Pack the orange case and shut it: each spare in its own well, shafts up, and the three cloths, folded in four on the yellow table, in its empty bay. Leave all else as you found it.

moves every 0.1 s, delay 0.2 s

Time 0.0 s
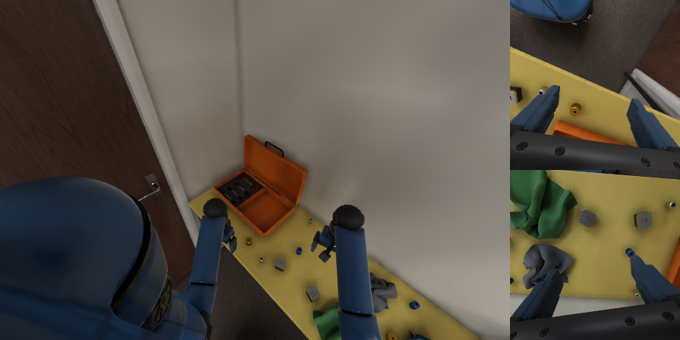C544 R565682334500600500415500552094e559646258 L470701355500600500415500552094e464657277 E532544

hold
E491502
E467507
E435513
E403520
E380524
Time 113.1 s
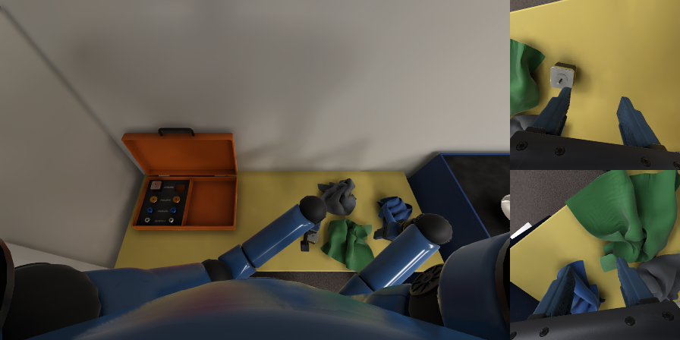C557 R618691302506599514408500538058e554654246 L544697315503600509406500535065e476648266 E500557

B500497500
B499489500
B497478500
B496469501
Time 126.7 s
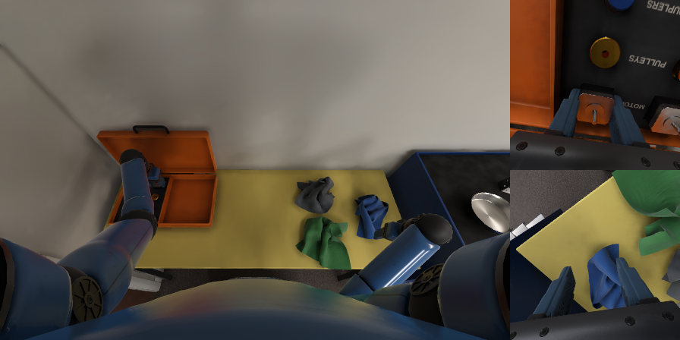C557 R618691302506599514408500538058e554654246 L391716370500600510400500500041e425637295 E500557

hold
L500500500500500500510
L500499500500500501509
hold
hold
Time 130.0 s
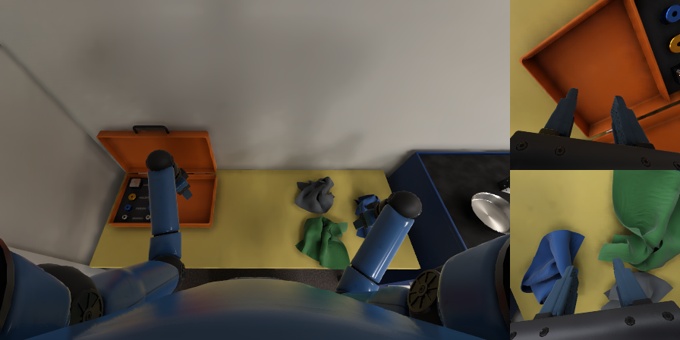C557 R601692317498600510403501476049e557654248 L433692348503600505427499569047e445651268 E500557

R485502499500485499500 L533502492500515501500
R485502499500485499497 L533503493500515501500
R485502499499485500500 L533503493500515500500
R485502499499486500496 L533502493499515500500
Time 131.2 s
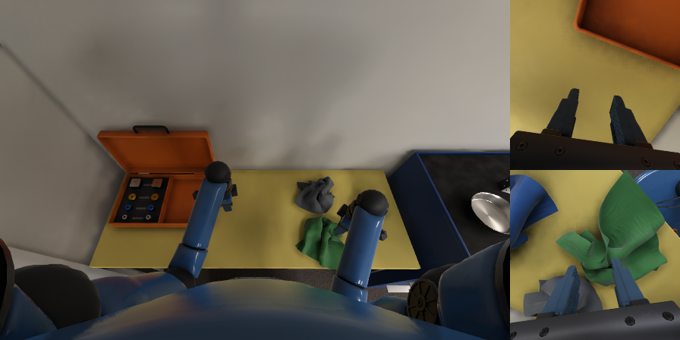C557 R582695316498600504437502422045e554653241 L475695338502600502484499599044e453652262 E500557

R485502500500486500500 L533502492500515500500
R485502499500485500496 L533502493500515500500
R485502499499485499500 L533502493499515500500
R486502499499486499500 L533502493499514500500
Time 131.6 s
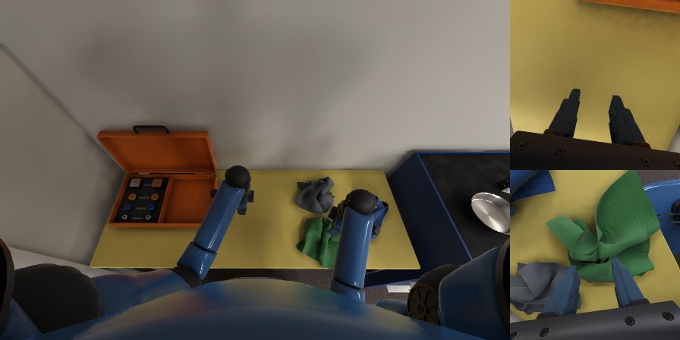C557 R575697315498600502459501409045e554653239 L492696334501600501511499599041e456652263 E500557

R486502499499486500500 L533502493500514500500
R486502499499486500500 L532502493500514500500
R487502499500487499500 L528502494500513500500
R489501500500489499500 L524501494500511500500
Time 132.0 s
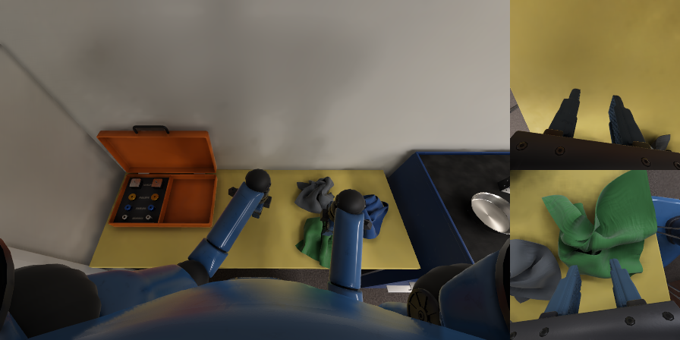C557 R569697315499600501478501402041e554653237 L505697332501600500530499595041e461651266 E500557

R492500500500493500500 L518500496500508500500
R495500500500495500500 L512500498500505500500
R497501500 L506501499
L502500499500501499500
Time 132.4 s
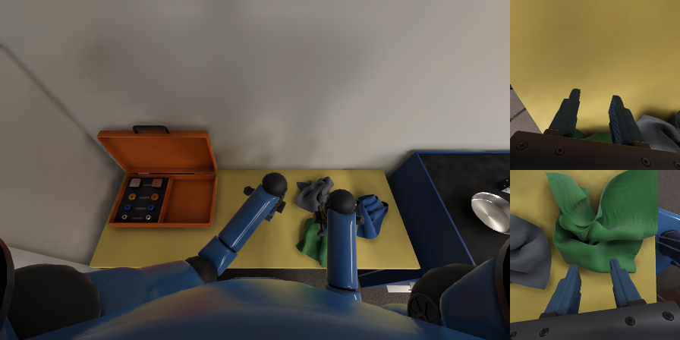C557 R564698315500600500497500400041e555653237 L517698329500600500547500588041e466650268 E500557

hold
L499500500500500500500
hold
hold
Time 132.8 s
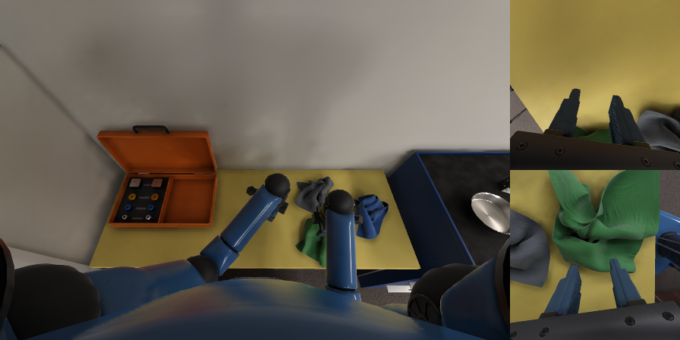C557 R563699315500600500500500400041e555653236 L519698328500600500551500586041e467649269 E500557

R500499500
L500500501
hold
R499500500
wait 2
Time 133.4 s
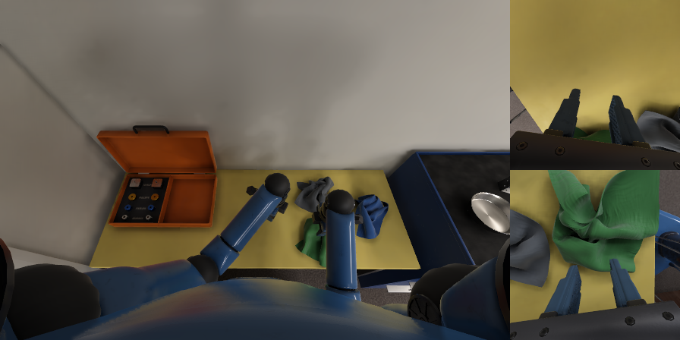C557 R563698315500600500500500400041e555653236 L519699329500600500551500586041e467649269 E500557

B498499500
B494493500
L500499499 B488485500
B483478500
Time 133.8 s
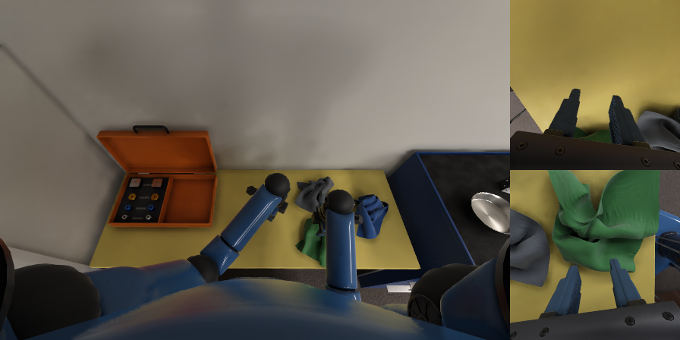C557 R563698315500600500500500400041e556653236 L519699329500600500551500586041e467649269 E500557

B478472500
B475468500
B474467500
B475469500
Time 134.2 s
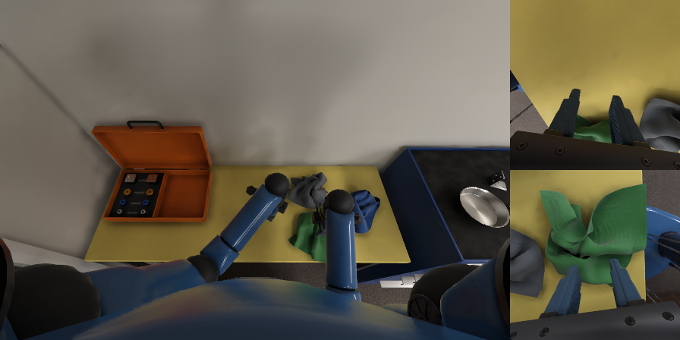C558 R563698315501600500500500400041e558653234 L520699328501600500551500586041e470649267 E500557

B478473500
B482477500
B487483499
B493491499
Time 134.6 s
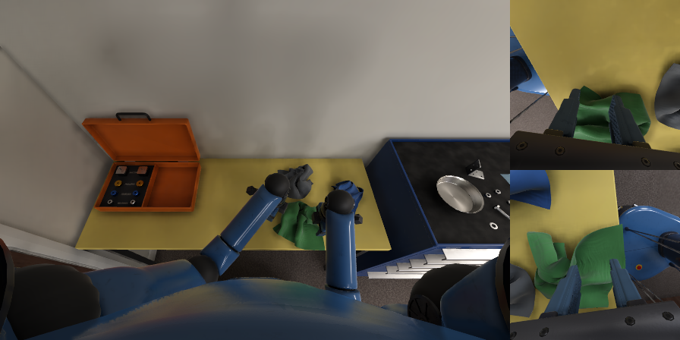C557 R562698315500600500500500400041e554653237 L519698329500600500551500586041e466649269 E500557

hold
hold
hold
hold
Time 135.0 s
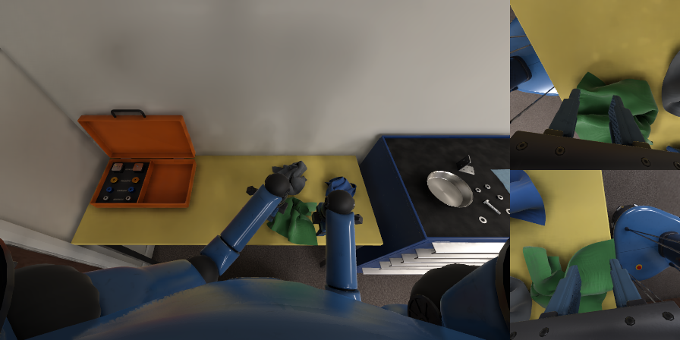C557 R562698315500600500500500400041e554653237 L518698329500600501551500586041e465649270 E500557

hold
hold
hold
hold
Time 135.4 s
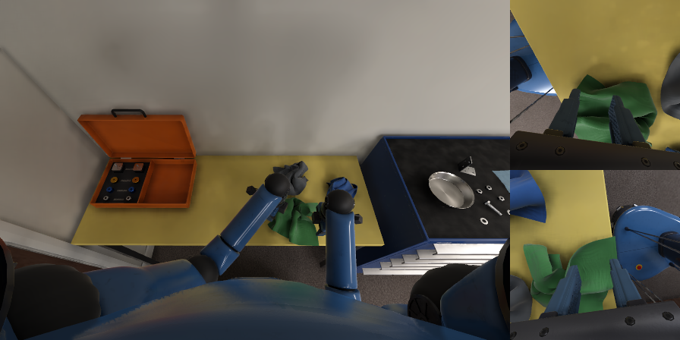C557 R563698315500600500500500400041e556653236 L519699329500600500551500586041e467649269 E500557

hold
hold
hold
R500506498500500500497 L501504498500496500497
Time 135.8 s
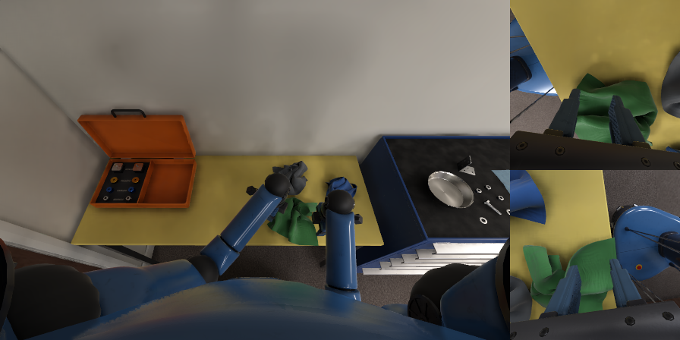C557 R563698315500600500500500400041e555653236 L519698329500600500551500586041e467649269 E500557

R500513497500500500495 L501509496500492500495
R500518496 L501513495500490500500
R499522496 L500515495500488500500
R499523496500499500500 L500516494500487500500
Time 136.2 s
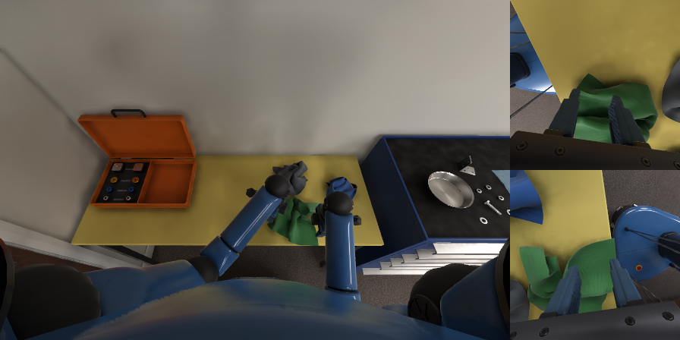C557 R562700315500600500500500400041e555653235 L519700328500600500547500588041e466650268 E500557

R499523496 L501516494500487500496
R500523498 L501517495500488500500
R500522499 L501519496500490500500
R500518500500500500497 L501520497500494500500
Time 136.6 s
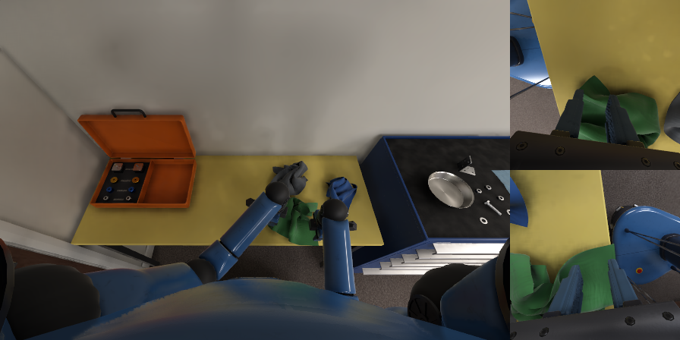C557 R562711313500600500501500400036e555652233 L520708326500600500527500596032e466650267 E500557

R500513500 L500520499
R500506500 L500517500
L500513500
L500506500
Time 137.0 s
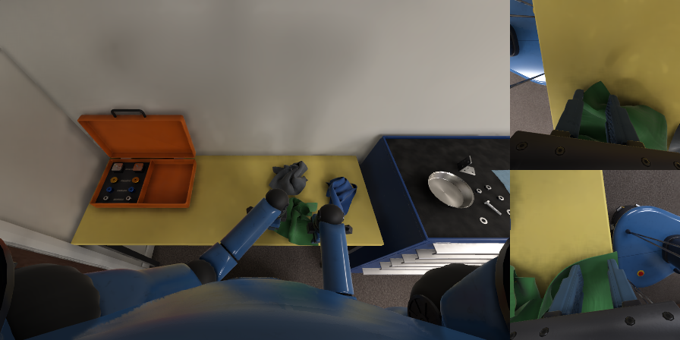C557 R562720312500600499501499400033e555652234 L520717324499600500518500598032e466650266 E500557

hold
hold
hold
hold
